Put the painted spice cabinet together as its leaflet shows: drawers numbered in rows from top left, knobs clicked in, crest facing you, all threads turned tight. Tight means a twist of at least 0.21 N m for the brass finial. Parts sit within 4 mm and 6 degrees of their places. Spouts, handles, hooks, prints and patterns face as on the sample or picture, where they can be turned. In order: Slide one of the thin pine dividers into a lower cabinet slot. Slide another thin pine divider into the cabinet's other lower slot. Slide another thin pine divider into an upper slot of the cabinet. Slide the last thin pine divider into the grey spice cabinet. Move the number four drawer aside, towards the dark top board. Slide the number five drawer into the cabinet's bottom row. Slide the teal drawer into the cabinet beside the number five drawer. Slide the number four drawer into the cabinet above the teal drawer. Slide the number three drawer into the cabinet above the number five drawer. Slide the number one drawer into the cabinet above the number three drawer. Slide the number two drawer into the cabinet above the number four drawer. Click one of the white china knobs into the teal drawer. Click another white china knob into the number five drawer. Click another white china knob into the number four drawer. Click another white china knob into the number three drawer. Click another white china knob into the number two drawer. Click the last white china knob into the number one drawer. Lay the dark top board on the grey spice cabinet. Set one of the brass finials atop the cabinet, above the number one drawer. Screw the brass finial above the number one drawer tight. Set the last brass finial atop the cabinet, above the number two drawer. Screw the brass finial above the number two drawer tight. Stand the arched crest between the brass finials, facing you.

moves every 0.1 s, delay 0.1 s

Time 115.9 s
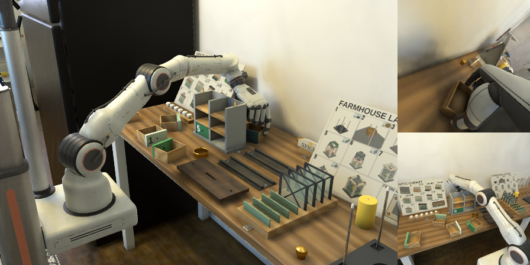C523 R556664640494600493577500436061t521509677i522622678m509561601r486557590l470556581e458593588

Rm500500496r500501496l500501497
Rm500500496r500501496l500501497
R499498498
R499488498m500501496r499501497l500501497
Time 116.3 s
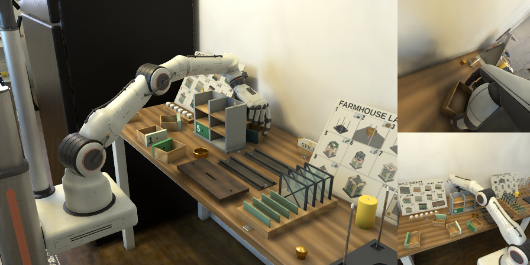C523 R556664640494600493577500436061t521509677i522622678m509561594r487558584l470558576e458593588

R500476499
R500463500501499499500
R499456500502499498500m500502498r500502498l500501499
R499450501504499497500
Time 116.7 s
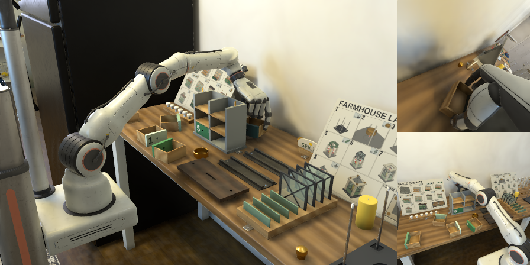C523 R556656640495600494577500436062t521509677i522622678m509562590r486558581l469559573e457592587

R499447501505498497500
R498446500505498497500r499502499
R496447499504499496500
R492448496503501496500
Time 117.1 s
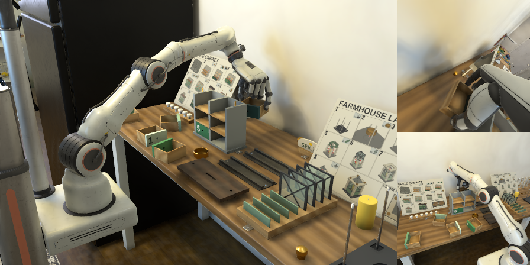C523 R556633641500600500579500438063t521509677i522622678m509564589r486560579l469560572e455586584

R486450491501502497500
R478456484499504498500
R471465478497506499500
R464477475497505500500
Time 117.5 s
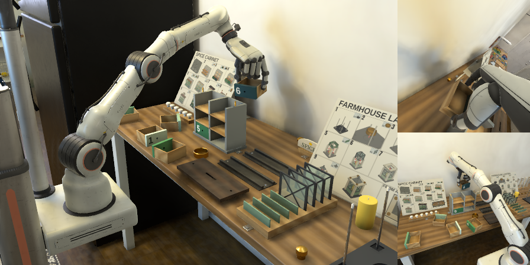C523 R552614639505600503577498437063t521509677i522622678m509564589r485561579l469560572e450580582

R459488475497503501500
R457496476498502501500
R455502478500501502500
R453506479501499502500
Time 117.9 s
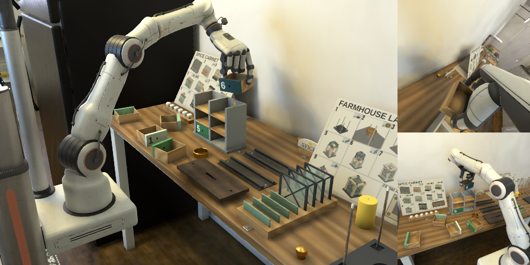C523 R534606629506600500573495432063t521509677i522622678m509564589r485561579l469560572e436564570

R451509480501498502500
R451512481502497503500
R452514482502497503500
R454518485501498503500
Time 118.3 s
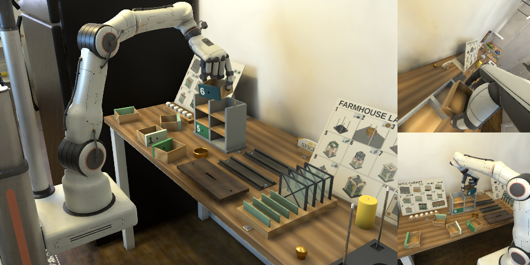C523 R513610621504600503575499434063t521509677i522622678m509564589r485561579l469560572e420553554

R455524489501499503500
R462532495500501504500
R470538501498503504500
R480543509496505504500
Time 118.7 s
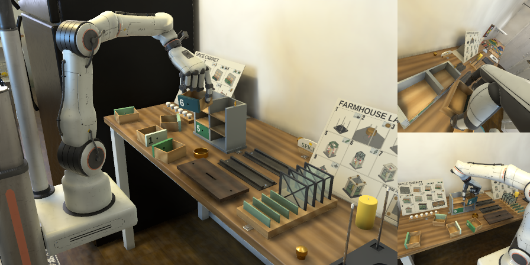C523 R493620617501600505576502435063t521509677i522622678m509564589r485561579l469560572e411549543

R488547515496506504500
R495549518496507504500
R498548519495507504500
R499544517496506503500
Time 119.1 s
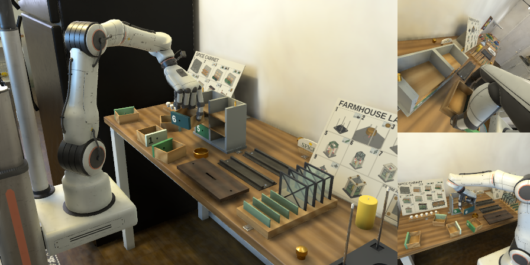C523 R487640622497600499570502429063t521509677i522622678m509564589r485561579l469560572e415552553

R500536513497505502500t503529498
R500527508499503501500
R500519503
R499511499
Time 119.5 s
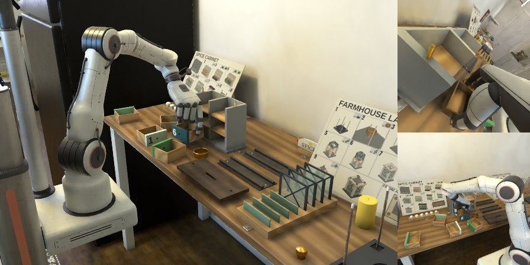C523 R487657628493600493564499423063t522509677i522622678m509564589r485561579l469560572e422558568

hold
R500499499
hold
hold
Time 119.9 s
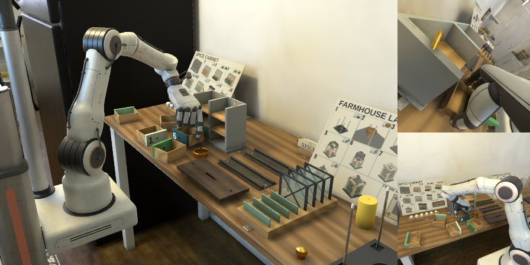C523 R487660629493600494564500423063t523509677i522622678m509564589r485561579l469560572e422558568

R499500498
R499502498t501529498
R499503498
R499503498500500501500
R499503498
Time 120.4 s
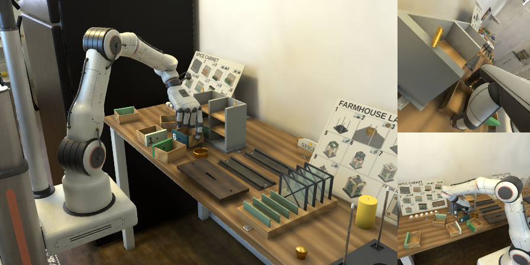C523 R487662628494600494564500423063t523509677i522622678m509564589r485561579l469560572e422558568

R499504498
R499504498
R499504499
R500503499
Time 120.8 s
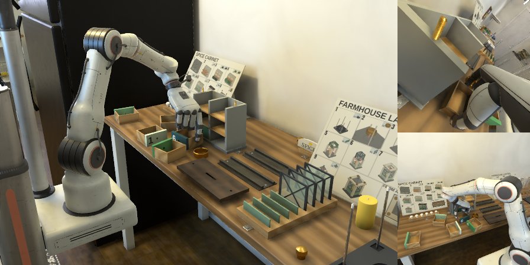C523 R486664628493600494564500423063t523509677i522622678m509564589r485561579l469560572e423559569

R500503499
R500499499
hold
Rt500529498
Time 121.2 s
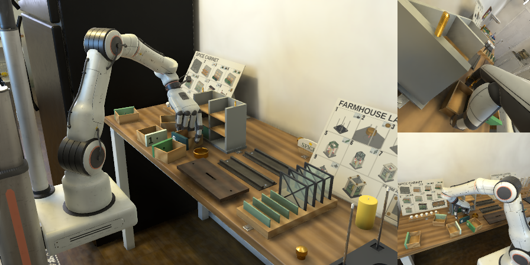C523 R486664628493600494564500423063t522509677i521622678m509564589r485561579l469560572e423559569

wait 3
Rt500517499i501483499
Rt500503500i500497500
Rt500499500i500501500
Rt500499500i500502500
Rt500499500i500502500
Rt500498500i500502500
Rt500493500i500507500m500499505r500498503l501498503
Rt500494500m500498510r500499505l500498504
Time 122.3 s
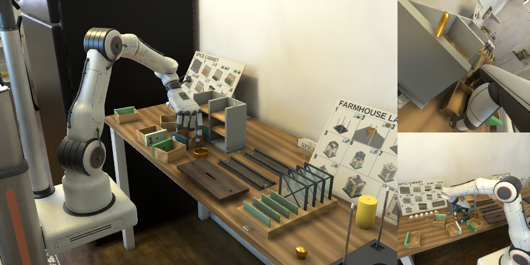C523 R486664628493600494564500423068t522505677i521626678m509564589r485561579l469560572e423559569

Ri500505500m500497511r501496506l501497508
Rm500499509r500498508l500499505
Rm500500506r500500506l500500504
Rm500501504r500501505l501500502
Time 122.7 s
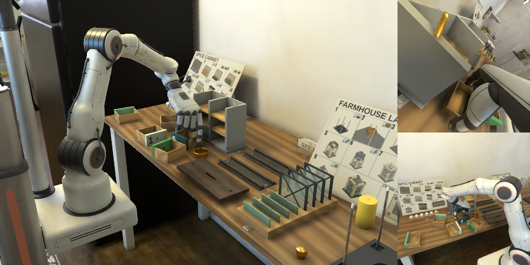C523 R486664628493600494564500423075t521500677i521632678m509561602r486557588l469557580e423559569

Rt500501500r500500503l501500502
Rr500500503l501500502
Rr500499502l500500502
R500495498t500498500i500502500m500500501
R500483498l501499501
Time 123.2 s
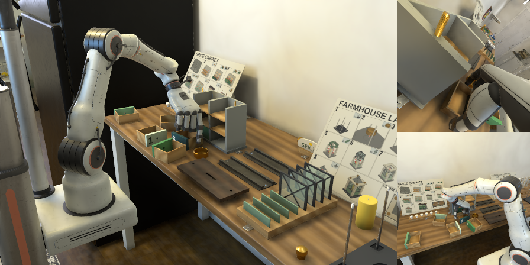C523 R486664628493600494564500423075t522501677i521632678m509562605r486558593l469557583e423559569

R498474497501500498500l501499501
R494476494505500494500
R490482491508500490500
R487489489511500488500
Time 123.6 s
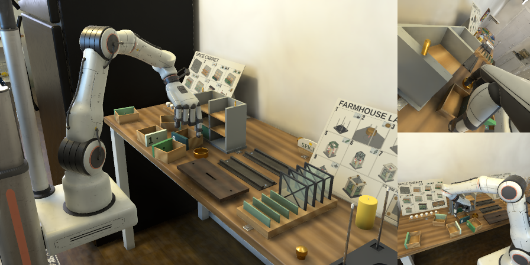C523 R485656628497600497564500423078t521498677i521634678m509562606r486557594l470556584e420556564

R487494488512500487500
R486496487512500486500
R486497487512500486500
R487498488512501486500
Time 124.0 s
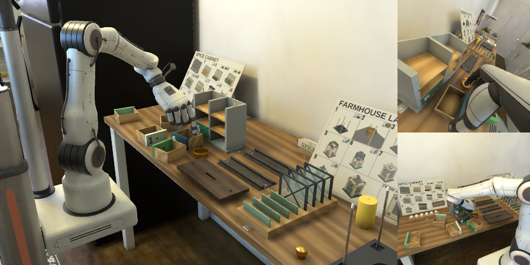C523 R482653624514598512565500424078t521498677i521634678m509562606r486557594l470556584e411550548

R489498490510501489500
R494499494505500495500
R499499498501500499500
hold
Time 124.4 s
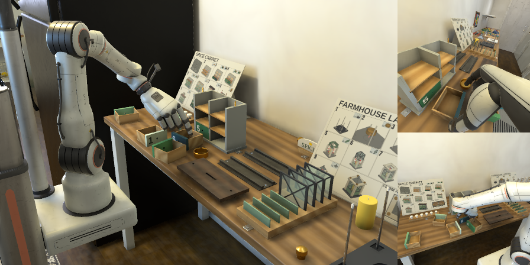C523 R477652621532591528565500424078t521498677i521634678m509562606r486557594l470556584e406549537

hold
R501508499
R501516499500501500500
R501518499
